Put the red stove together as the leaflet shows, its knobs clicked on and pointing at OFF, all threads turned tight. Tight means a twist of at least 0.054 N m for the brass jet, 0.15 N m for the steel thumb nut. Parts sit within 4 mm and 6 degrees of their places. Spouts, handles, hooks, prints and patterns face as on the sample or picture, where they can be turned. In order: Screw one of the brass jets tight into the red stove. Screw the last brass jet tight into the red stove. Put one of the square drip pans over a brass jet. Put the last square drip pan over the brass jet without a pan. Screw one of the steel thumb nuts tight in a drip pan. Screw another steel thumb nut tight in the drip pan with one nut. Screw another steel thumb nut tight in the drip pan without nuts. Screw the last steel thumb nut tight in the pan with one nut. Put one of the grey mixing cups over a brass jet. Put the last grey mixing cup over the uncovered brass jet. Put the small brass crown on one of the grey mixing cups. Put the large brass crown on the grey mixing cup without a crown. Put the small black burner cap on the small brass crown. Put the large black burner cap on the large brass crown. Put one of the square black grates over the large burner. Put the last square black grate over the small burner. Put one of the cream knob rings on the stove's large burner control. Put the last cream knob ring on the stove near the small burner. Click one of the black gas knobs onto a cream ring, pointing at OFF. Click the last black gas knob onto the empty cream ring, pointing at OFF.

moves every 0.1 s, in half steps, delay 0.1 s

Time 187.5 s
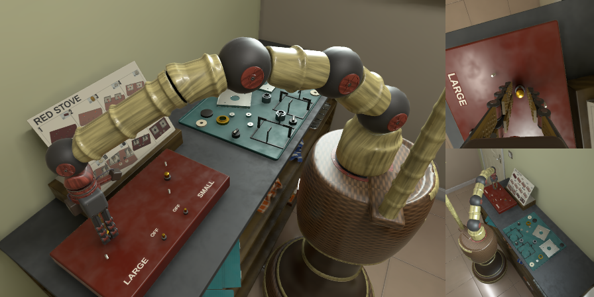C543 R415678361500600499420500560028e511571389

R503496501500384500500
R503496501501384502500
R503496501499384503500
R503496501500384500500
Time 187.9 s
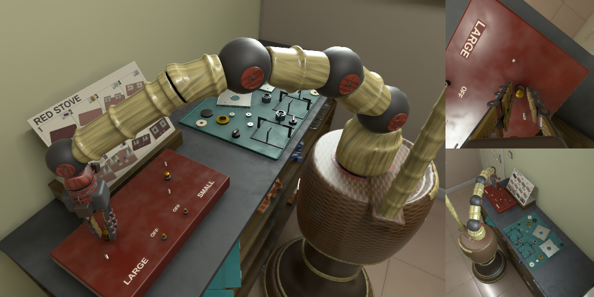C543 R415678361499600500402499480028e511571388

R504496502500384500494
R504496502500382500500
R504494502500382500500
R504494500500384500500
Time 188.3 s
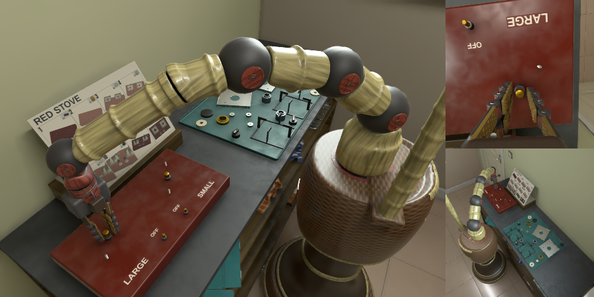C543 R415678361499600500451499413028e511570389

R504496500500392500500
R503496501500430500474
Re489510497
hold
